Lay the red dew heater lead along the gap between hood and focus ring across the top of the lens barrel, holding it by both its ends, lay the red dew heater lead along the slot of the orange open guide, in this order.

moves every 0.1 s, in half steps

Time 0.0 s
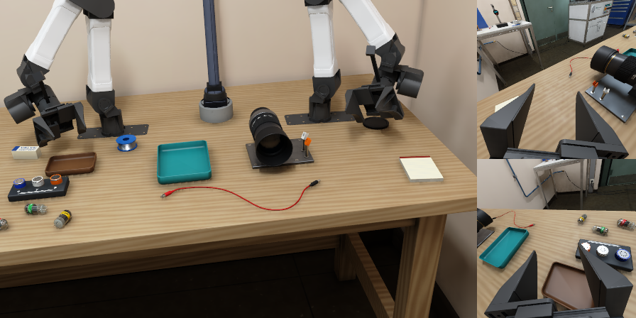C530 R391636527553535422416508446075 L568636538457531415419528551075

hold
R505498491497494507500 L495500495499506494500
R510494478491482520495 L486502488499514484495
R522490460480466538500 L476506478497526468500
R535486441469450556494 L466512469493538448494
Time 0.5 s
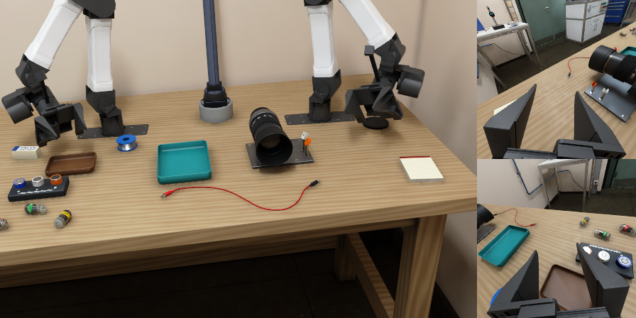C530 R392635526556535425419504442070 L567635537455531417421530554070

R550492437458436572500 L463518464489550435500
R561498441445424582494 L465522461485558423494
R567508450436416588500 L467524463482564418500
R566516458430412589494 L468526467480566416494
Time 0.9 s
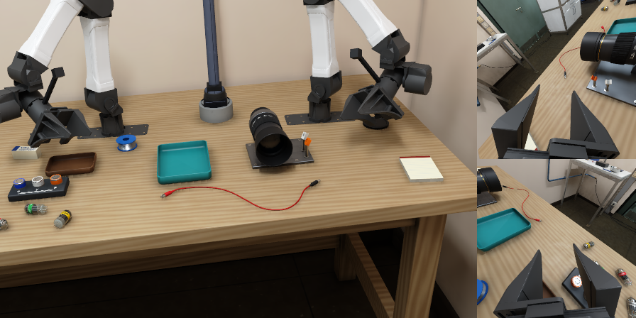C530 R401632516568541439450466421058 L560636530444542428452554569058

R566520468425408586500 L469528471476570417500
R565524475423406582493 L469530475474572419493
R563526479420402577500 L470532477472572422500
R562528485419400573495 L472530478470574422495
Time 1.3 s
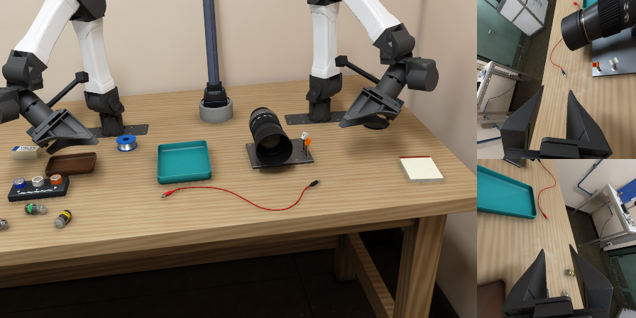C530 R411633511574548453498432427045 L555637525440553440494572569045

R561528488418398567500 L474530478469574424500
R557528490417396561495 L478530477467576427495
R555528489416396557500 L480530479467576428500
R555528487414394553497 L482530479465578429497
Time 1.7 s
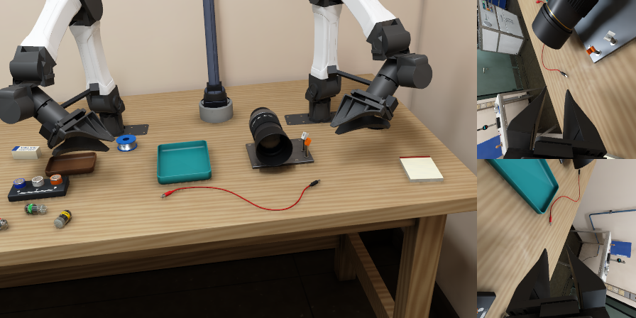C530 R422635507578557472551418475035 L549640520441566453546575547035

R556528486413392547500 L482530479464578431500
R556528484412390543500 L482528477462578431500
R556528484413390539500 L483530474460578434500
R555530487413388535500 L483532470459578436500
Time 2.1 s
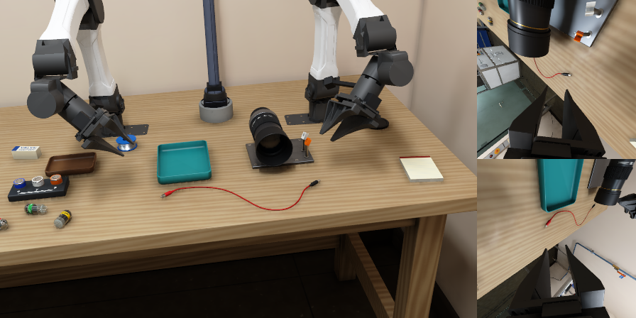C530 R433637504576564487563433538032 L543642516446575461578562510032

R552534485412386531500 L486536466457580436500
R554540483411384527497 L489538461455580437497
R555546480411382523500 L495542458453580439500
R559554478410382519500 L497548456451580441500
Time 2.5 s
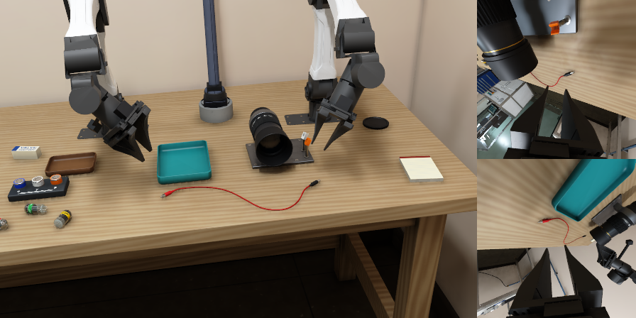C530 R443641503571570500536464586029 L539647513453581466587538469029

R558562482414388517500 L496552454452574445500
R554572485419396512500 L493558457455568451500
R544576484434418507500 L493554459463554460500
R536572484 L495546458
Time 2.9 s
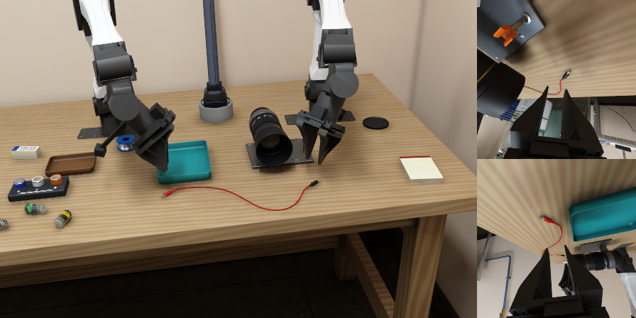C530 R452651504565575509489497599029 L536655509459585466577512437029

R527556477 L499532462
R518536477 L503518469
R510518476
hold
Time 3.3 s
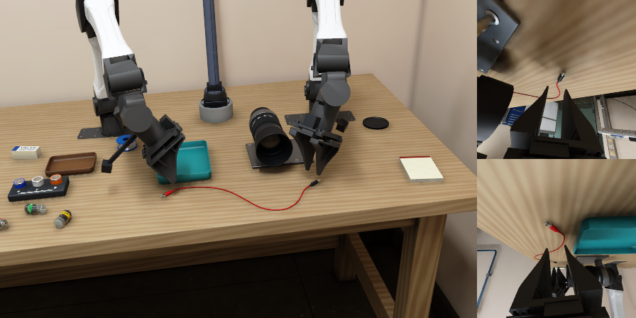C530 R455658502564577509477508597029 L535659506462585464572503430029

R502504487492498501500
R501504492
R499504494
R493506493496494503500 L503508495498502498500
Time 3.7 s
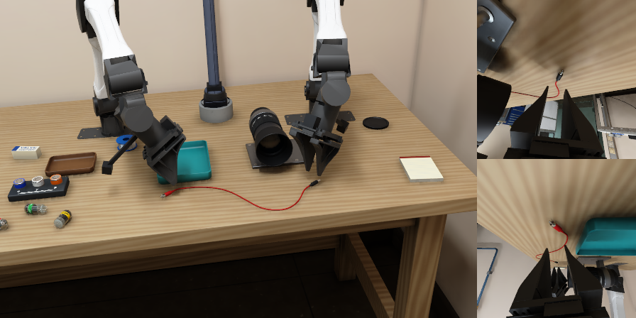C530 R456658501564577508477510597029 L535659505462585463572502430029

R483510493498490502500 L503514495
R478518492500488502500 L503520493
R479526495 L501524492
R486532498 L501524492
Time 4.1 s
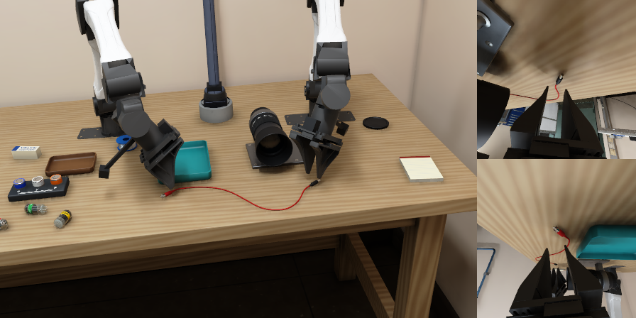C530 R453660499563577509474510596029 L535661505462585463572502430029

R494532501 L503524491
R498530500 L503522491
R501524496 L503520491
R503520493 L501518492
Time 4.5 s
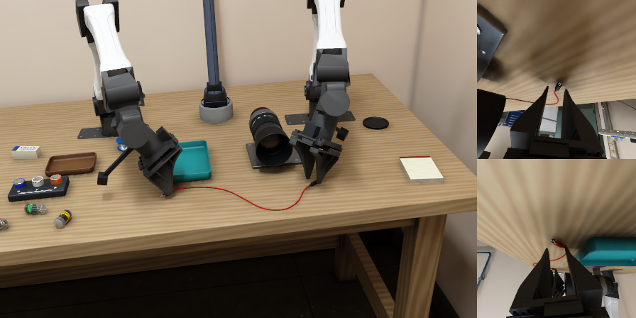C530 R452664500562578512472508596029 L535665505462585464572502430029

R503516491496498499500 L503514491
R503512493 L503512491
hold
hold
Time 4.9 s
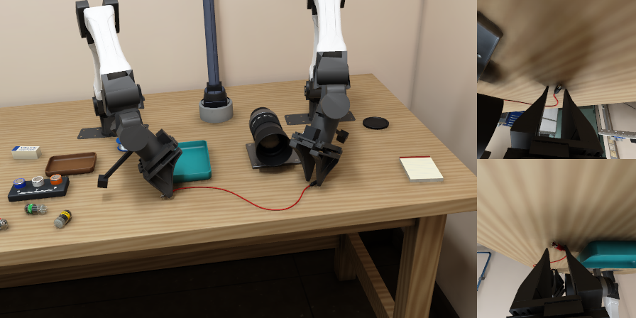C530 R452665500562577512472508596029 L536666505462585463572502430028

R499508496496498501493 L501504492498502498493
R500506498496498501483 L500504490498502498484
R499508496
hold
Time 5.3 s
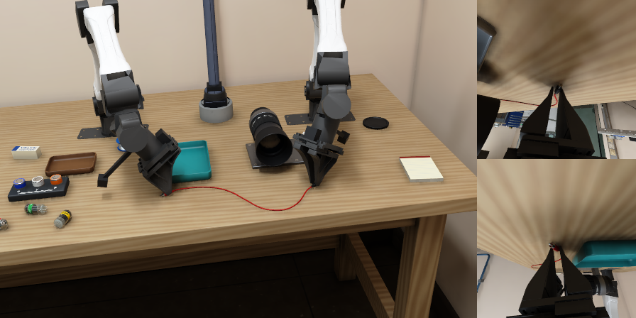C530 R452665502562577514472505596012 L536666504462585463571501430012

R504508485490498500494 L500504498500502500487
R504508485490498500494
hold
hold
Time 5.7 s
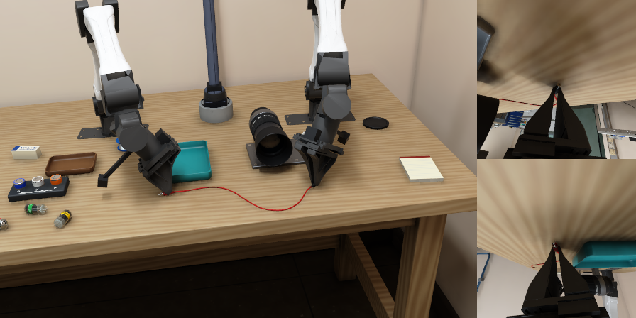C530 R452665502562577513472506596008 L536666504463585463571501430007

hold
hold
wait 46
R502492487 L502484500
R503476491 L508464501498504500500
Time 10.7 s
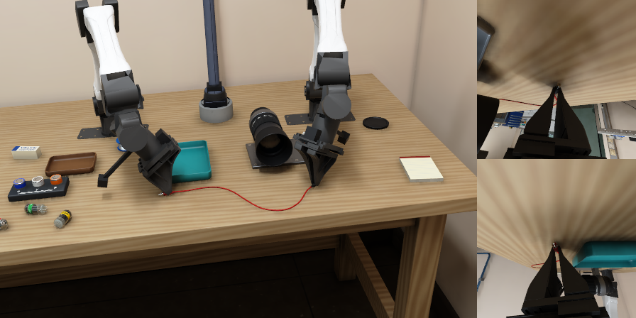C530 R452665502563577513472506596008 L536666504463585463571501430007

R508448497494500501500 L523440506495508497500
R515420504498504502500 L542422517491514495500
R526402512505508503500 L565416534488520492500
R536396520511514506500 L579412547488526488500
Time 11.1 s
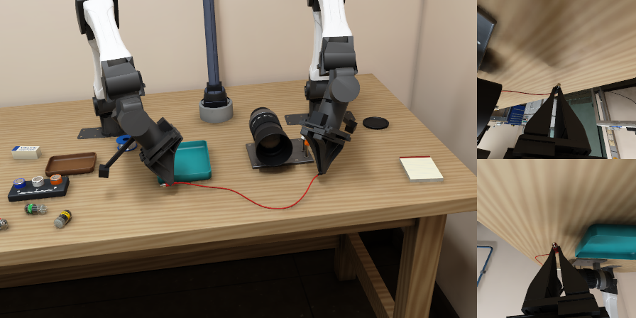C530 R455656500563577509472512595008 L542655503464583458570495429007

R539392524517518507500 L584404551485534486500
R537392524520522511500 L581396549485538484500
R530390523522524510500 L576390544483542483500
R524392524524524512500 L570388543483544483500
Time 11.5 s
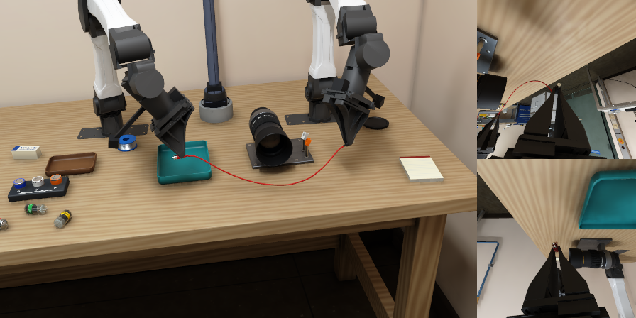C530 R463638500564577507477510597008 L556639507466581452562481424007

R521392529526524512500 L563392548483546483500
R519396539529524513500 L556396557483544485500
R513412565529524513500 L548412579485544486500
R508438592529522513500 L540430601488542488500
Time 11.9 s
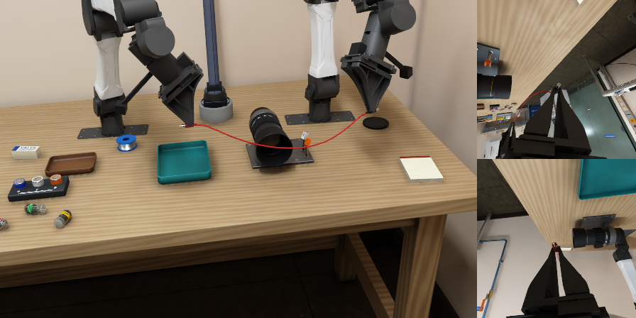C530 R469620501564577505485506599008 L568622512467578448547466419007

R500476616527520514500 L519462623490538490500
R495502623520518511500 L497492634493534493500
R490524607 L479518627
R493532580 L474534608
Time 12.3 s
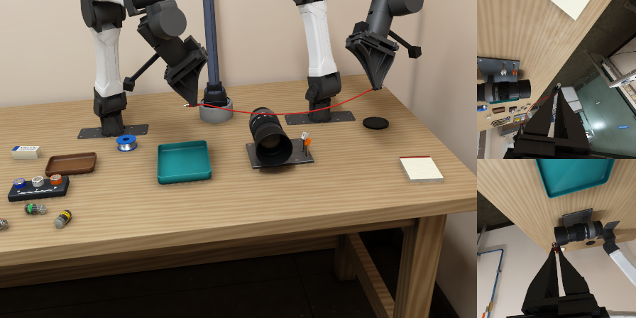C530 R468619520560579512491492599008 L573618529466578448536459416007

R498530547 L477534577
R504522522496508499500 L481528552
R507512505 L487516529
R507506495
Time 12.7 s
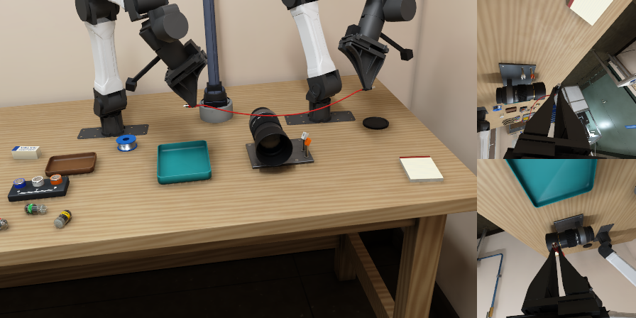C530 R468623528559580511493491599008 L571623540463578450532461414007

hold
hold
hold
hold
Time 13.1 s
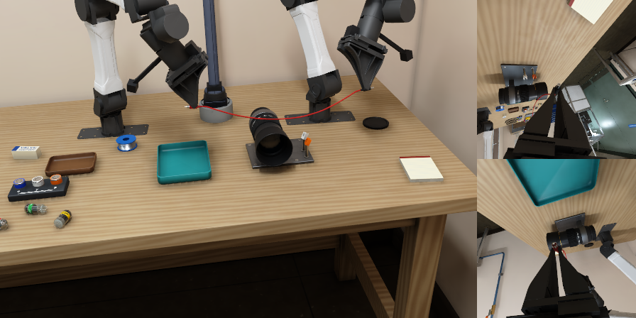C530 R468623527560580510494492599008 L570623540462578450531460414007

hold
hold
hold
hold
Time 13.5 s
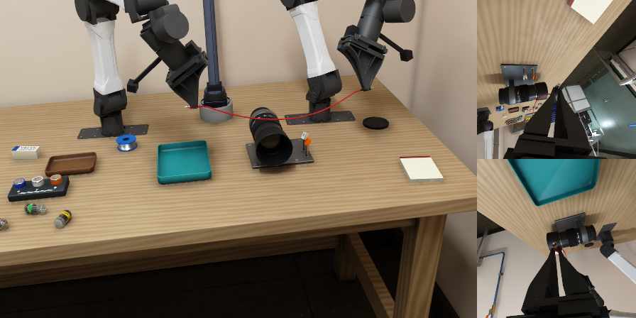C530 R468623527560580510494492600008 L570623540462578450531460414007

hold
hold
R497496494 L492498514
R497496492 L490498524
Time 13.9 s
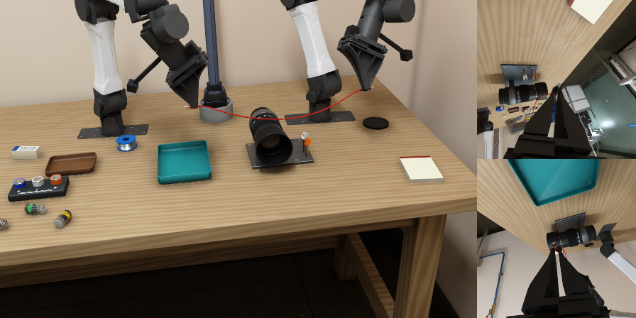C530 R468623527560580510494492600008 L570623540463578450531460414007

R497502492 L489504530
R499510496 L488514526500502502500
R497526496 L491528518
R495544497 L493544509
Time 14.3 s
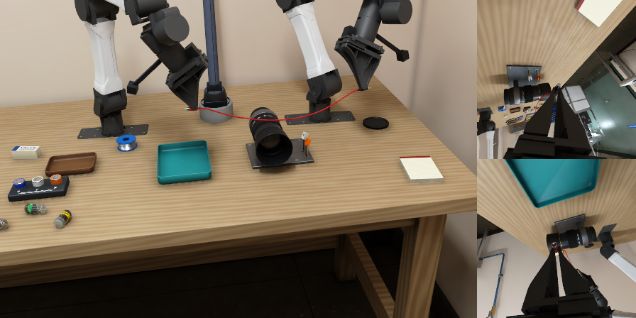C530 R468626527559580510495491599008 L569625545462578451532461414007

R493562493 L498562502
R492576489 L503576493
R495580485 L508580488
R501576480 L510578486
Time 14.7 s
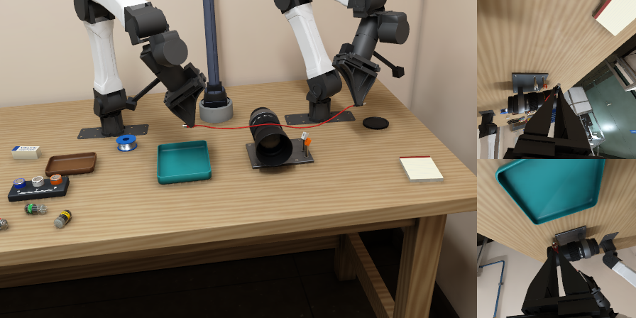C530 R465638528557581512496488599008 L568638547460579453532465412007

R508564478 L511570482
R515552479 L511560480489504494500
R517538481 L511542480
R516528485 L509526480
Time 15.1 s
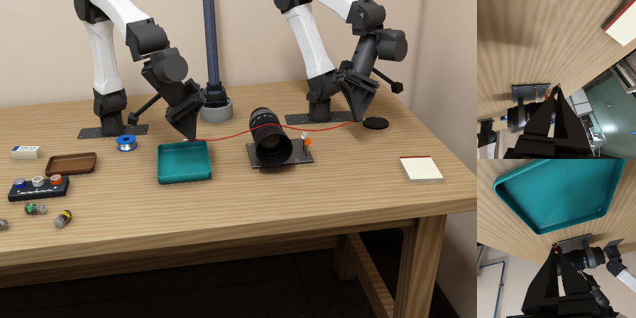C530 R465646527558581511496490599008 L568647546461579453532463412007

L507512483
hold
hold
hold
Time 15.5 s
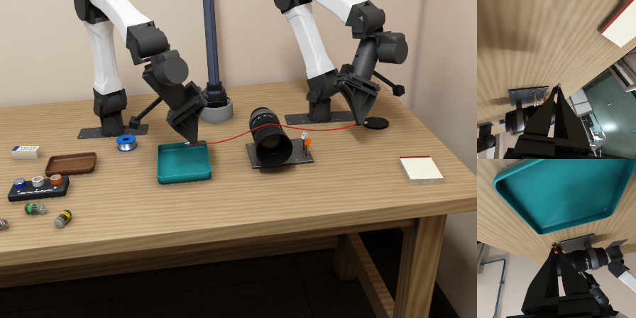C530 R466647526560580509496492600008 L569648545462578451531461413007

hold
hold
R504510499 L496508490
R506518499500500498500 L494518487
R510524500 L493528485
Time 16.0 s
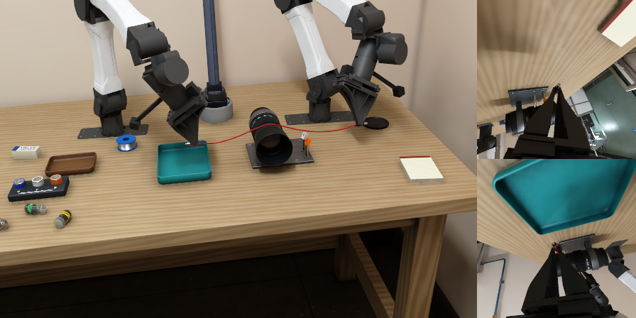C530 R466648526560580509495492600008 L569649545461578451530461413007

R514526498 L493536485
R522524496 L496540487
R530526497 L494542489
R547528500 L494542487
